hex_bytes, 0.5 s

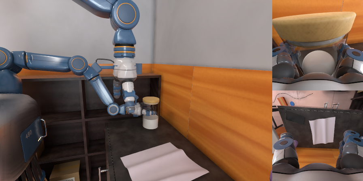R -33 109 389, 0 100 0, -26 0 96, 115, tips 0 -72 116, 15 70 117, -15 70 117. L 85 289 778, 99 5 13, 13 0 -99, 92, tips 0 57 116, 14 -57 118, -17 -57 118. Camera 429, 0 22 98, 100 0 0

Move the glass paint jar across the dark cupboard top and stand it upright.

71BBCF8FD8007458040008008008008008008008008008007909C72E180080080052D8008008008138027FF813800800
